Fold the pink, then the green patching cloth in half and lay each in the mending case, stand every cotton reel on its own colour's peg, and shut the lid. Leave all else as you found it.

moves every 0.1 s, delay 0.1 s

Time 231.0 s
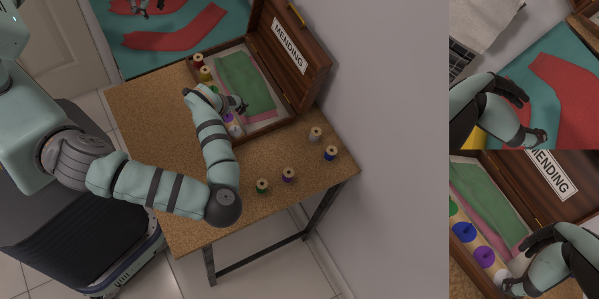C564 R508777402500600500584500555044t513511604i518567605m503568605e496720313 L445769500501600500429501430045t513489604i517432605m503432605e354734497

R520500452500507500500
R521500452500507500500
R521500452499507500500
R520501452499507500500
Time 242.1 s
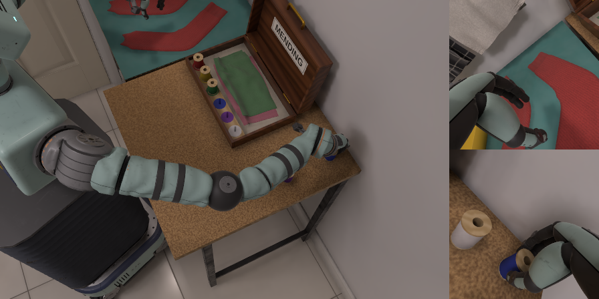C564 R579792384501600500591499542025t513522604i518559605m503560605e499732332 L445769500500600500429501430045t513489604i517432605m503432605e354734497

R498496500
R498488500
R498477500
R498465500
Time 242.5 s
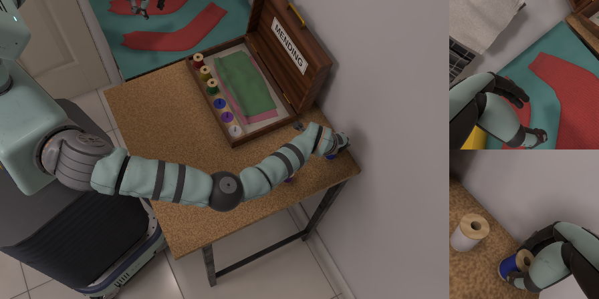C564 R579789384501600500591499542025t513521604i518559605m503559605e499731331 L445770500500600500429501430045t513489604i517432605m503432605e354734497

R494458502
R479468510500499500500
R463483518500497501500t501510498e499487485
R456492522500496501500t501512497i500491498m501497499
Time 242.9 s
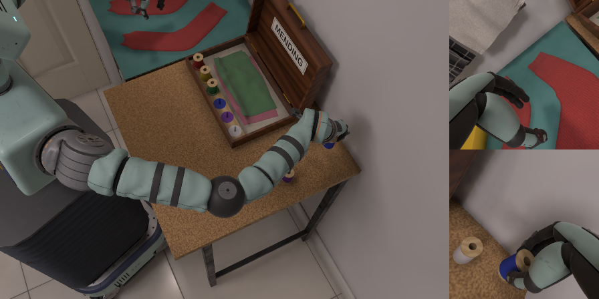C564 R571775388501600500590499544025t513521604i517559605m503559605e499723323 L445769500500600500429501430045t513489604i517432605m503432605e354734496

R454497523500495501500t501513497i500490498m501496499
R453500524500495501500t501514496
R453499524500496500500t501515496i499489497m500495499
R453499524500496500500
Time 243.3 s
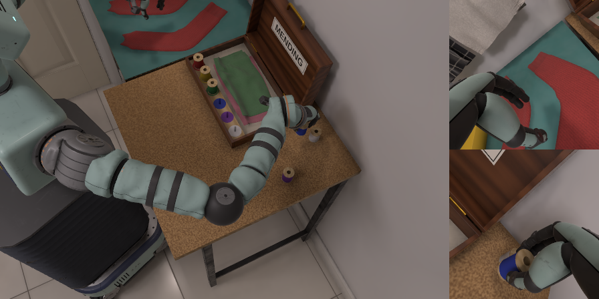C564 R551774399501600500587499550025t512522604i518559605m504559605e499721320 L445770500500600500429500430045t513489604i517432605m503432605e354734496

R453500524500495501500
R453499523500495501500
R454499523500496501500
R454499524500496501500
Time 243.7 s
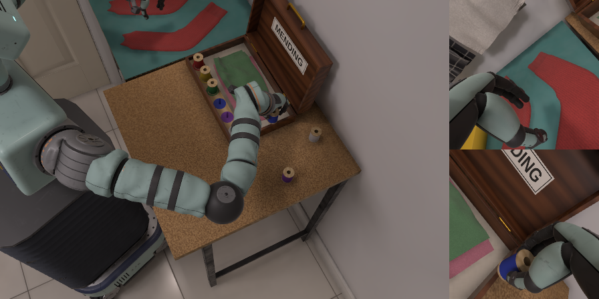C564 R534775408501600500584500555025t512521604i518559605m503559605e499723321 L445769500500600500429501430045t513489604i517432605m503432605e354734496

R454498524500496501500
R454499523500496501500
R455499523501496500500
R457499522500496500500
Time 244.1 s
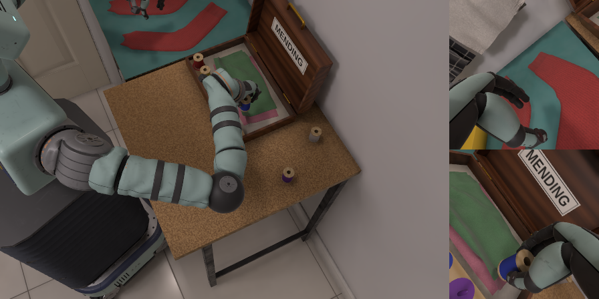C564 R514775419500600500580500560025t512521604i518559605m503559605e500727329 L445769501500600500429501430045t513489604i517432605m503432605e354734496

R461499520500496501500
R470498515500497501500
R480498509500498500500
R490498504t502513497i500491498m500496499
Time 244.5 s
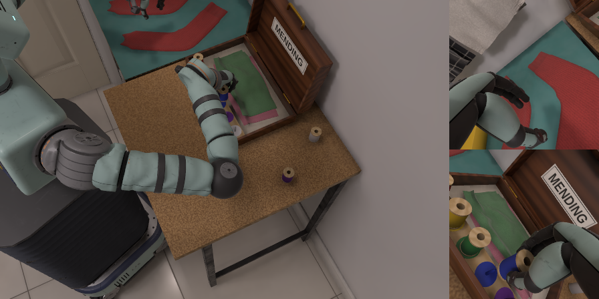C564 R498775428500600500577500564025t512521604i518559605m503559605e499731339 L445770501501600500429501430045t513489604i517432605m503432605e354734496

Rt501510498i500492499m500497500
R499499499m501497499
Ri499492498
hold
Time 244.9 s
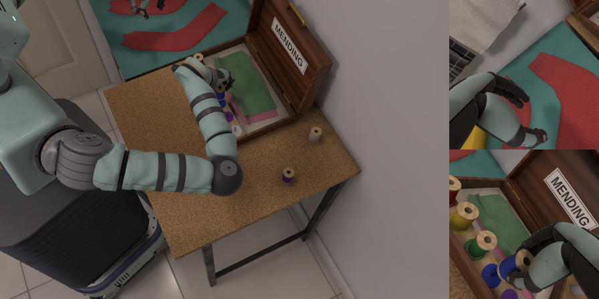C564 R498775428500600500577500564025t512521604i518559606m504559605e499732340 L445769500501600500429501430045t513489604i517432605m503432605e354734496

hold
R500499499
R500499498
hold
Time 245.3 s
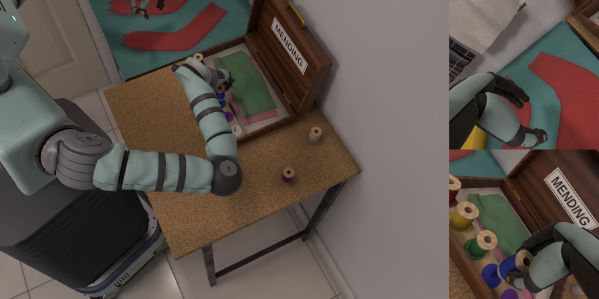C564 R498775428500600500577500564025t512521604i518558605m504559605e499732340 L445770501501600500429501430045t513489604i517432605m503432605e354734496

hold
hold
R499505500e500501502
R499511501
R499514501
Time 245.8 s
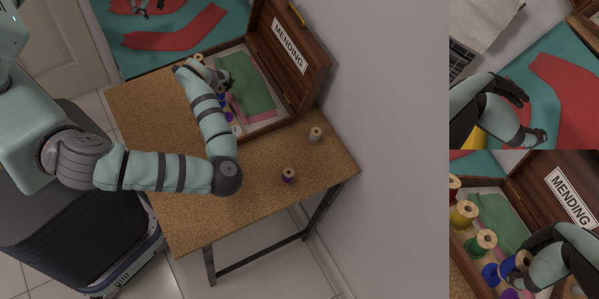C564 R498777428500600500577500564025t512521604i518558605m504559605e499732340 L445770500501600500429501430045t513489604i517432605m503432605e354734497

R499515500t501509498i500495499m500498500
R499514499t500503500i500498500m500499500
R499513499t500499500i500501500m500501500
R499507499t500498500i500501500m500501500
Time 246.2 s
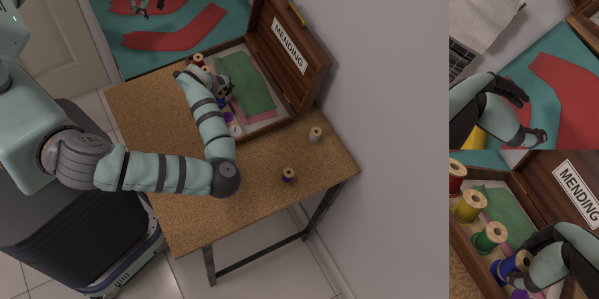C564 R498784428500600500577500564027t512520605i518559605m504559605e498736340 L445769501501600500429501430045t513489604i517432605m503432605e354734497

R499501499t500498500i500502500m500502500
Rt500498500i500502500m500503500
R499497500t500494500i500505500m500506500
R499489500t500493500i500506500m500506500
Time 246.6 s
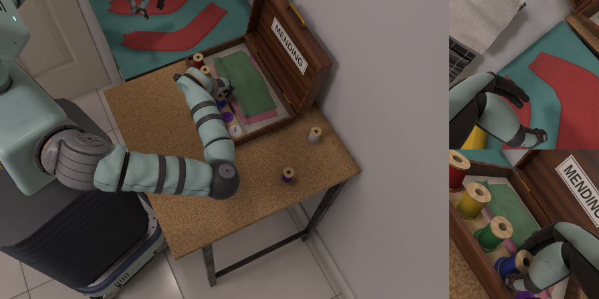C564 R498786428500600500577500564031t512518605i518561605m504562605e498737340 L445769501501600500429501430045t513489604i517432605m503432605e354734497

R500479498m500505500
R507475489500501500500i500503500
R515477479500502500500
R524486469500504500500i500501500
